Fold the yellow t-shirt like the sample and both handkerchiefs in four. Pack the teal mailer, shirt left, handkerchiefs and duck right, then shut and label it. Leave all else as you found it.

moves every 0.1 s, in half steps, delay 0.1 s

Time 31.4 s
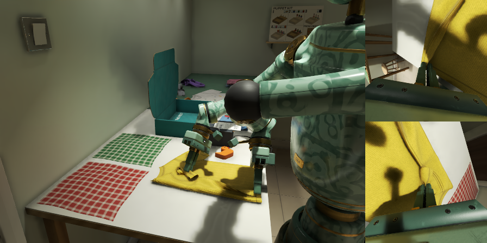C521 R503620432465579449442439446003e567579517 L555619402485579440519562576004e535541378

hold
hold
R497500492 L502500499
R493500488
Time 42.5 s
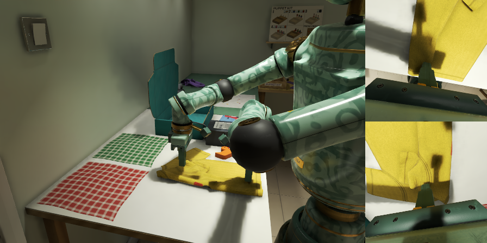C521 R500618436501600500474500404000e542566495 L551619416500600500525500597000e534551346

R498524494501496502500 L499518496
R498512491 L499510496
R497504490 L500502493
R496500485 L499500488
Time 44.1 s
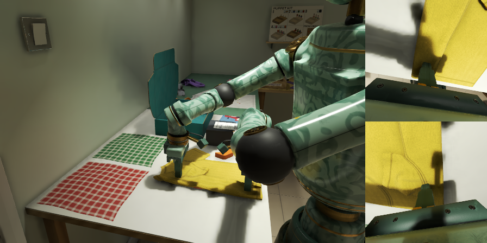C521 R496621427500600500475500403000e540567485 L549621409500600500525500597000e535552340

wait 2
R500498497 L502500499
R498498494 L500500497
R497498490 L500500493
R495500484 L497498490
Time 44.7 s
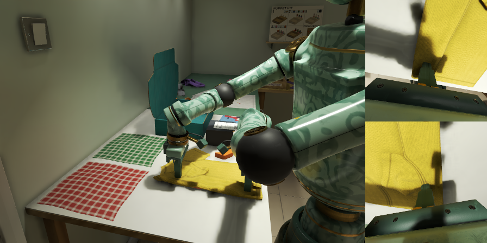C521 R496621426500600500475500403000e540567484 L549622409500600500525500597000e535552339

R494500479 L498498487
R493498478 L496500485
R492498479 L496500485
R492498479 L498498487
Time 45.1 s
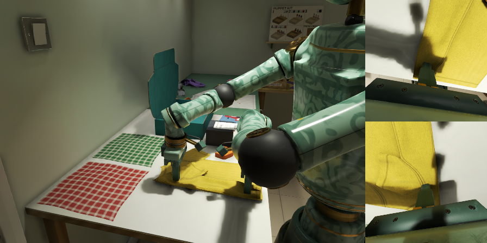C521 R494621422500600500475500403000e539566479 L548622406500600500525500597000e535551336

R493498480 L498498487499500498500
R494498482 L498500487
R495498486 L498500491
R497498490 L499500496
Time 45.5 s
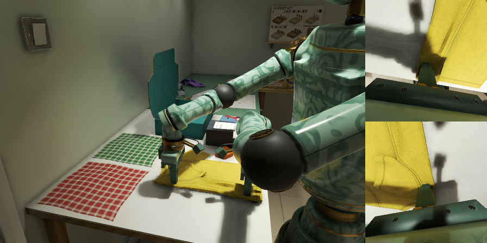C521 R493621418500600500475500403000e538565475 L548621403501600500525500597000e536551334

hold
hold
hold
R501498502 L502496499
R501494502 L502492499
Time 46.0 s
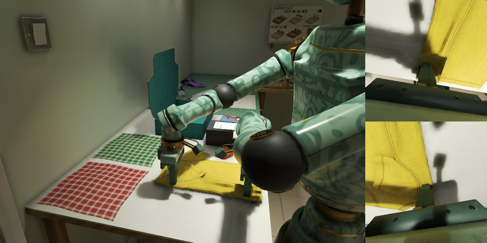C521 R493621418500600500475500403000e538565474 L548621403501600500525500597000e536550333

R500488500 L500488500
R500484500 L500484500
R501480502 L503480500501500502500
R502478503500502500500 L504476502
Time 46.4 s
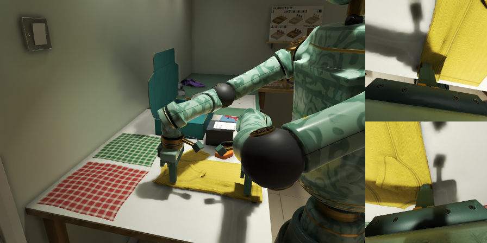C521 R493618418500600500475500403000e537564475 L548618403500600500525500597000e535549333

R505478506500506500500 L505478504
R507480512500510500514 L507482510500500500514
R516482531502514499507 L512486523500500500507
R524482549502518499509e508504554 L519486538
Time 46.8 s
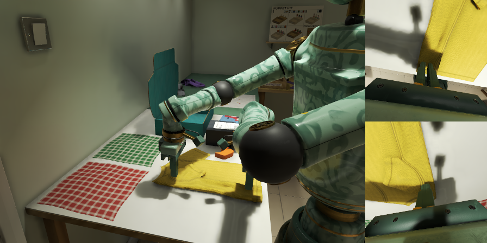C521 R495614422500600500467500405004e537562480 L549614406500600501525499597004e534547335

R532486566500520500500 L526488551498500501497
R535488576500520500503 L529490558498500501507
R537490582500520497500 L527492562500500500500
R539492581500520497500 L527494562
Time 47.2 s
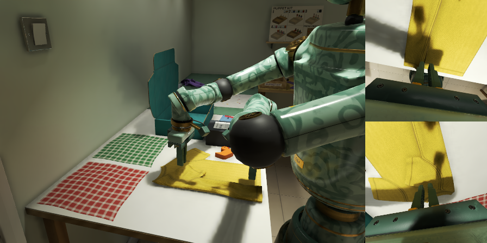C521 R502611438499600500454500411011e541563496 L555612419500600500524500597011e532548349

R536498578500520497500 L526498558
R534500572500518497504 L525498554500500500504
R534504572500518497500 L524500552
R535508574502518499500 L524504552
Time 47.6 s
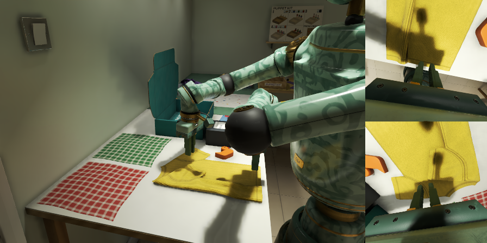C521 R509611454500600500442500419015e548561512 L560612430500600500524500597015e533549362

R535510574500520500500 L524506552
R532512569500520500504 L522508549500500500504
R529514561500518497500e545502546 L520508543
R523514550500516497500 L516510535
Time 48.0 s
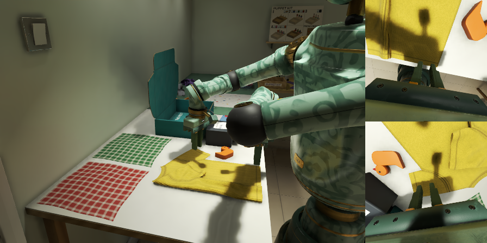C521 R514613466500600500432500426019e558561524 L564614439500600499524501597019e536551373

R515514534500516500500 L511510524
R509516518500512500500 L505512514e509516508
R503516508500506500500 L502514506
R502514503 L501514502
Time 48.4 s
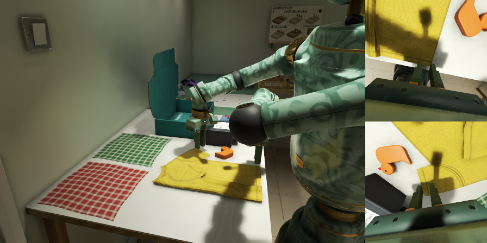C521 R517617471500600500426500432019e562561528 L566617443500600499524501597019e538554377

R501512502500502500500 L501512502
R501510502 L501512502
R502508499
L502504499
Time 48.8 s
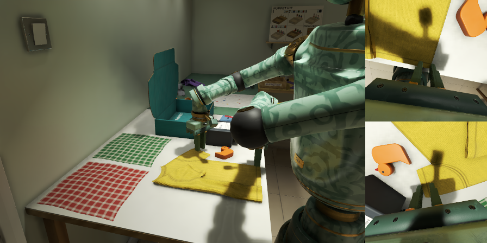C521 R517619472500600500426500433019e563563528 L566619443500600500524500597019e539556377

L502502499
R500500500
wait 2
L500500500
R499506498 L500508500
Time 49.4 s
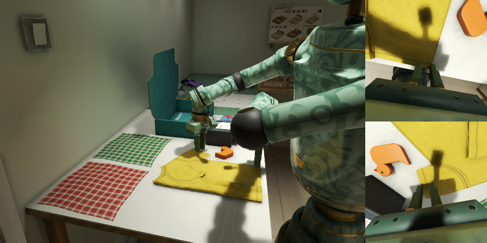C521 R517620472500600500426500433019e563563528 L566619443500600500524500597019e539556377

R496512495 L500514500
R498512494 L502518499
R498506494 L502516499
L500512500
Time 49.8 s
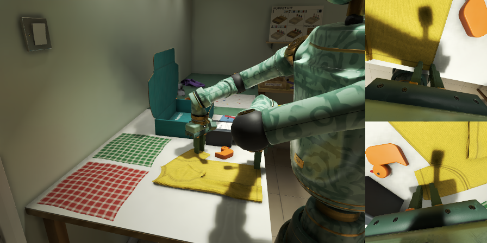C521 R516622471500600500426500433019e562564526 L566623443500600500525500597019e540558377

R500502500 L500508500
L500510500
R500504500 L500508500
hold
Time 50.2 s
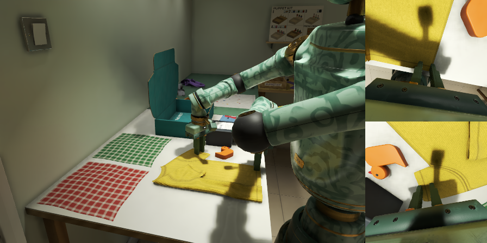C521 R516622471500600500426500433019e562564526 L566623443500600499524501597019e540558377

R500504500 L500506500
hold
R500504500500500500496 L500506500503500500496
R497504500 L500506497
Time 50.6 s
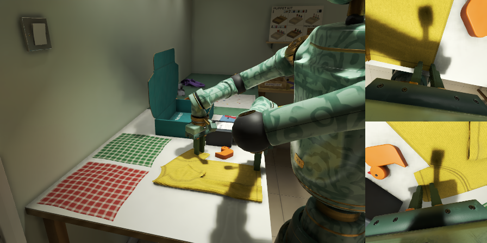C521 R516623471500600500426500433017e562564526 L566623443500600500524500597015e540558377

R496504498500500500493 L499506496502500499495
R496504498 L499508496
R498506497500500500497 L499508496500500500497
R496506495 L500506493
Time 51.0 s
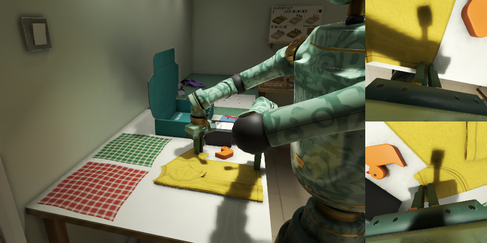C521 R515623470500600500426500433006e562565526 L566623442500600500525500597006e540558376

R496504495500500500497 L500506493500500500497
hold
R498506497 L499508496
hold
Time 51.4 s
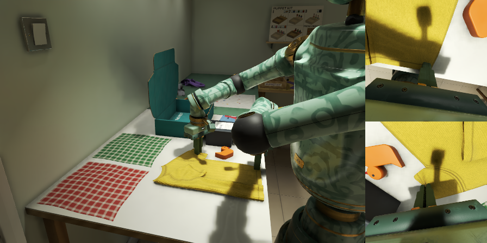C521 R515623470500600500426500433003e561565525 L566623442500600501525499597000e539558375

R499504498 L499506496
hold
R500506500 L499508496
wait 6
L499506496
hold
L499508496
hold
hold
hold
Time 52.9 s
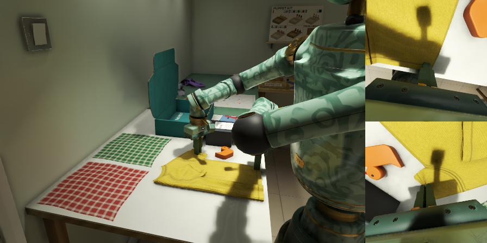C521 R514623469500600500426500433003e561565525 L566623442500600501525499597000e539558374

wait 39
L499496496497500500500
L499488496497500500514
L500484500497500500500
L500486503497500500520
L501492504
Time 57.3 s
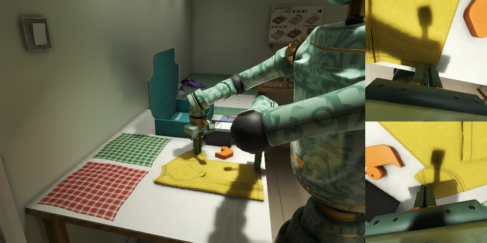C521 R514623469500600500426500433003e561565525 L566621441500600499525501597028e539556375

L501496504500500500500
L501500504
hold
hold
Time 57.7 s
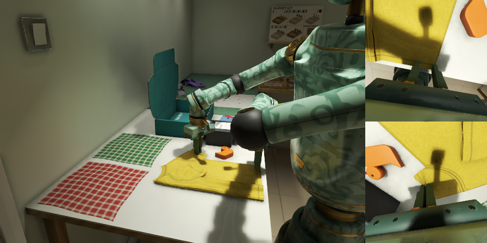C521 R514623469500600500426500433003e561565525 L566620442500600499524501597030e539556376

hold
L500504500
L501510502
L501514502
L502516503
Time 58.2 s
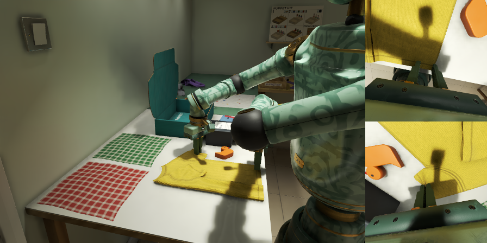C521 R514623469500600500426500433003e561565525 L566622442500600499525501597030e539557376

L501514502
L500510500
hold
hold
L500506500
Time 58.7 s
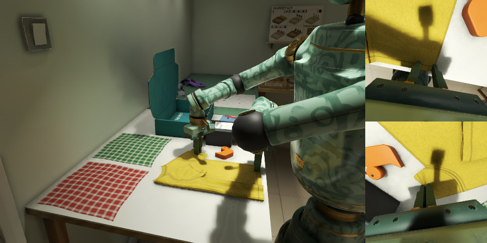C521 R514623469500600500426500433003e561565525 L566623443500600499525501597030e540557377

hold
L499506498500500500495
hold
L499504496502500499496
L498504494
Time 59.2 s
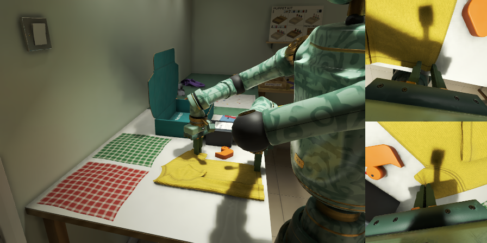C521 R514623469500600500426500433003e561565525 L566623442500600499525501597021e540557376

L498506494500500500497
L498506494
L498506494500500500496
L498506494
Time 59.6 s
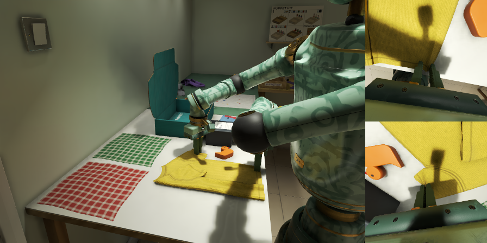C521 R514623469500600500426500433003e561565525 L566623442500600499525501597014e539557375

L498504494500500500496
L497506492
L498506494500500500497
L498506494
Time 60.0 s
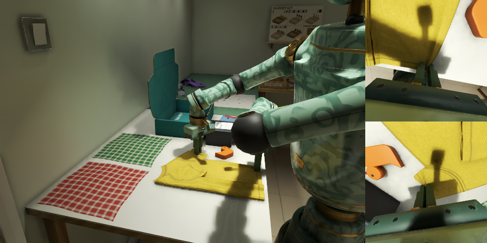C521 R514623469500600500426500433003e561565525 L565623441500600500525500597006e539557374

L498506494498500501497
L497506492
L498506494
hold
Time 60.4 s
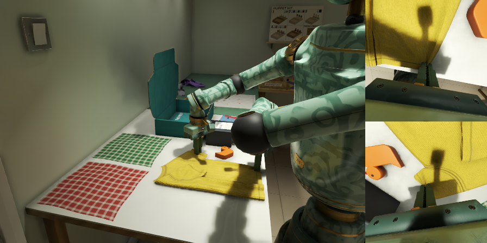C521 R514623469500600500426500433003e561565525 L565623440500600499525501597004e539557374

hold
hold
L499504496
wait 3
R502502499502498499500 L499502498502500499500
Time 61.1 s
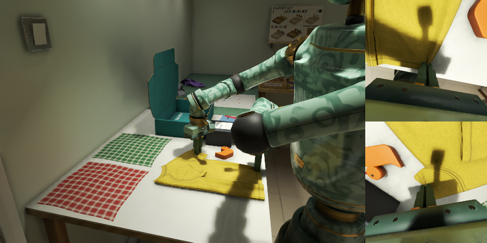C521 R514622469500600500426500433003e561565525 L565623440500600499525501597003e539557374

R502498499503496498500 L499500498
R499490498506494498500 L500496497504498499500
R499482498508490497500 L500494497506498498500
R498474494509484496500 L500490497510500497500
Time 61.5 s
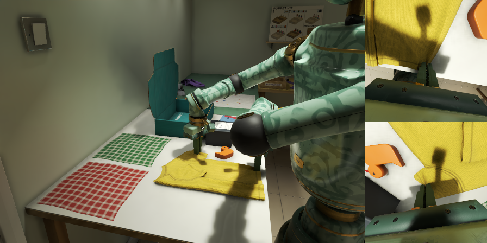C521 R514620469502600504430504429003e559564524 L565622439501600503524497597003e538558372

R497472490511482494500 L500488497512500496500
R495468484512480493500 L499486496513500498500
R493466478515478494500 L500486493515500496500
R491466472515476494500 L498484491515500496500
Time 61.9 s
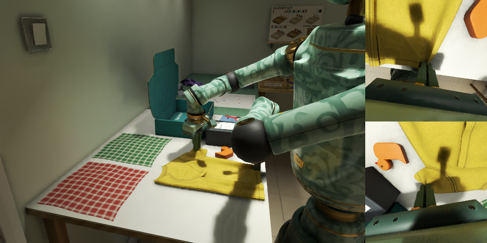C521 R513613465505599514442514419003e551560519 L565619438503599513524486596003e537559365

R490468467515476494500 L497486490515500496500
R490472463514478492500 L497488490515500496500
R489474458514478492500 L499488488515500496500
R486478455515476494500 L498490487515500496500
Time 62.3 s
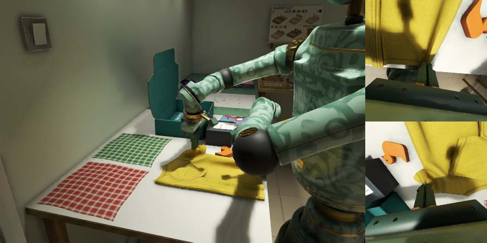C521 R511608458507597524456525414003e542554508 L564617436506597522524477594003e537561356

R485484454515476494500 L499492486515500496500
R486488451515478494500 L498494487515500496500
R486492451514478495500 L498494487515500496500
R486498451514476495500e475480431 L498496487516500495500
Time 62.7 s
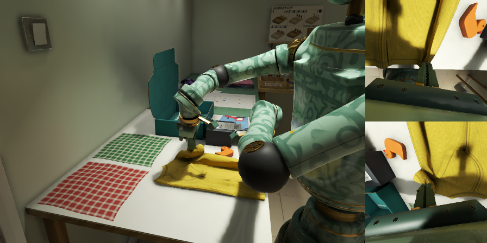C521 R508606448507593536472536411003e534550494 L563615433508594532523467591003e539563346

R485502454514476495500e480484430 L496498485516500495500
R486506455514476495500e486488428 L498502487515500496500
R488510457512476493500e490492430 L498504487515500496500
R488514461512476493500e495500431 L499504488515500496500
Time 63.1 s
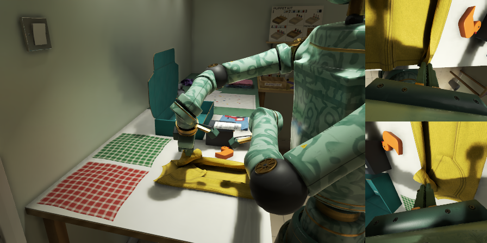C521 R505608437504588547493547412003e531547479 L563616430511589544522455586003e543567336

R489520466514478495500e499506433 L498506491515500496500
R490524470515476494500e505508436 L500508493515500496500
R492526473514476495500e508516441 L500510493515500496500
R494526479512478496500 L498510494515500496500
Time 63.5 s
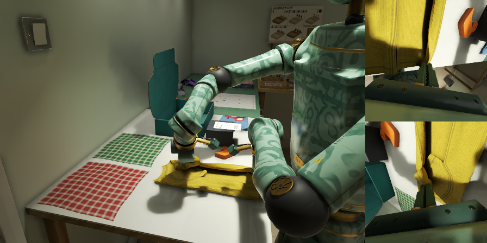C521 R503613431499583556509556418003e532549465 L562618428514584553521445581003e548570328

R496526485512480496500 L499510496512498496500
R497524492509484496500 L502508499510498497500
R499518496508486497500 L500506500509500498500
R502512499504490499500 L500504500506500498500
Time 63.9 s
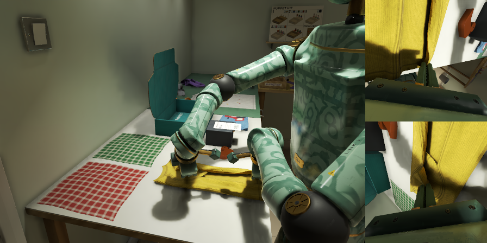C521 R502617429496579561519561423003e534554459 L562619428515580558519440578003e552573324

R502508499503494498500 L500504500503500498500
R500504500502498499500
hold
hold
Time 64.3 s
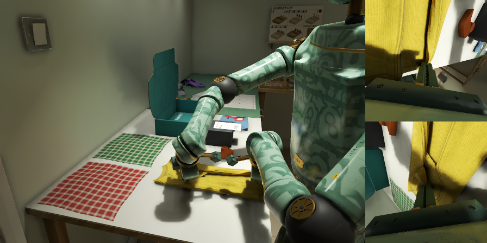C521 R502619429495578562522562424003e535555458 L562620428516579559519439577003e552573323

hold
R501498502 L504500505
R502498503500500500515 L505500506500500500514
R501498504500500500507 L503500508500500500507
R501498502 L501498504
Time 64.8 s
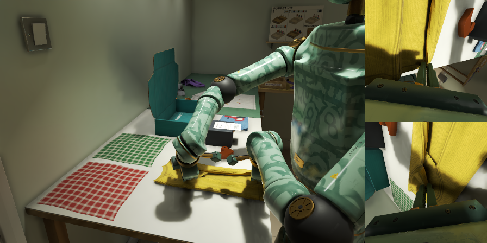C521 R502619430495578562522562424018e535554458 L562620429516579559519439577013e552574324

R500494497 L500494500501500502508
R501490492500500500512 L500490493501500502512
R501480484 L496482485500500500500
R503470478 L493472478
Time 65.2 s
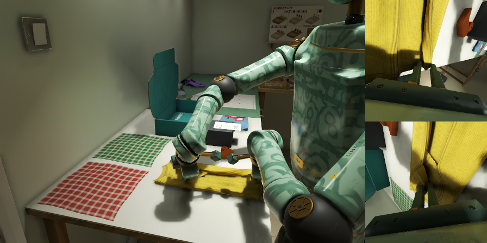C521 R502617429495578562522562424022e535553457 L562619428516579560519438576022e552572322

R503456470e491458474 L491462472
R503450468e493450470 L490458470
R503466478e496466478 L494472479
hold
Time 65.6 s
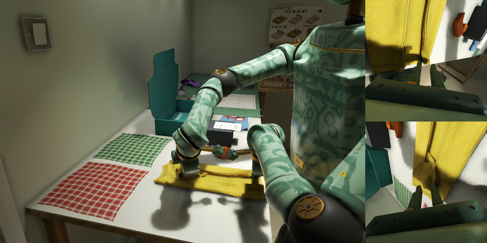C521 R503608422494578562522562424022e533545452 L560610422515579560519438576022e551567317

hold
R500498500
hold
hold
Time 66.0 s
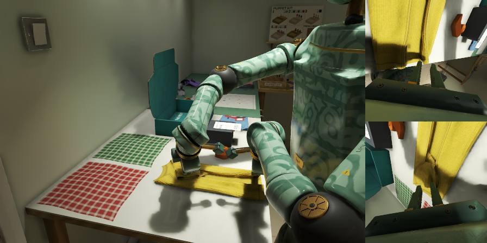C521 R503608422495578562522562424022e533545452 L560610422516579560519438576022e551567317

R501498502498502501500 L499498496
R500498503497504502500 L498494491497498500500
R496494505494508502500 L496490485493494500500
R496490508491514502503 L493486478491492502500
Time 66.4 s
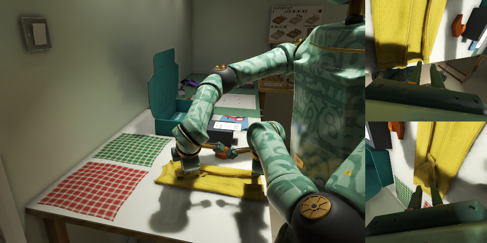C521 R503607422496579561519560422022e533544454 L559609420515580558517440578022e551566316

R493486510487518502500 L487480470490488500500
R490484513484522505500 L484476462487486500503
R490484513482524506500 L480474460484484502500
R489484516480526507500 L476474458481482502500
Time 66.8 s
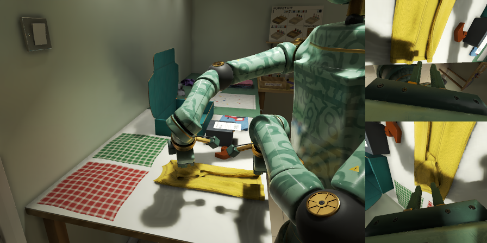C521 R501605425501585553507553415025e531541460 L557605414510584553511446583025e550561312

R488484514479528506500 L473474458481482502500
R488484514479528506503 L472476459483482500500
R487486512479528506500 L468478461483482500500
R487488510479528506500 L468480464482482499503
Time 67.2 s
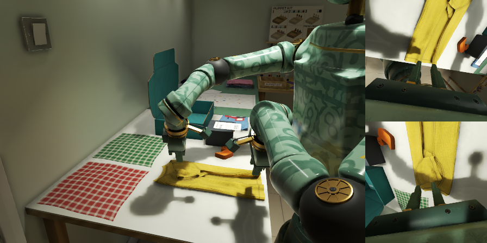C521 R498601427506592539487540409028e529539470 L551600405502590543499457590025e549554309

R487492510479528506500 L468482467480482500500
R486492508482528506500 L466486468481482502500
R485492506486530508500 L464490469483482500500
R484494505490532507503 L464494469484478499500
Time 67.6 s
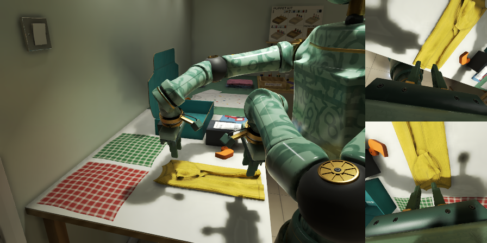C521 R495600429509597524466526410028e529539477 L543597398497595531487469594028e547547309

R482494503492532506500 L464494472485472496500
R482494503493532508500 L458496474488468494503
R484494505493532508500 L451496474491466494500
R484496505493532508500 L446498475491466494500
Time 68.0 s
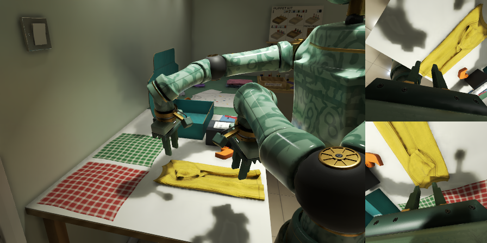C521 R491598430509598517444519419031e529538479 L535596392495598521466479592031e546545308

R482496506492532509500 L442498476491466494500
R481496504492532509500 L439498479491464494500
R484496505493532508500 L437496483491464494500
R484496505493534508503 L435496484489466496500
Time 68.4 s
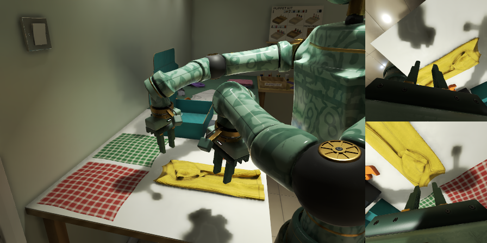C521 R486598431506599509424510436031e529538482 L520595387495599512440487579031e544543310

R484496505493532508500 L434498489489466496500
R484496505492532509500 L437498493491464494503
R485498504492532509500 L438498497491464494500
R487498502492532506500 L440498500491466494500
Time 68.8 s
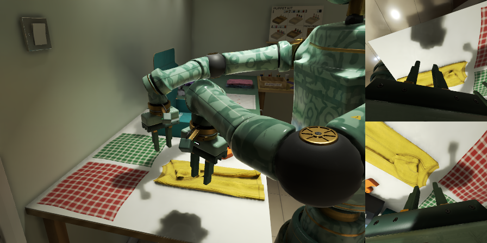C521 R483597432502600502410503456034e530537485 L506595385498600504421496562034e539541317

R488498501495528504500 L443500508492468496500
R488498504498524504500 L446500511495470496500
R488500501500520503500 L449500516497472500500
R487500500500520500500 L450502520498474501500
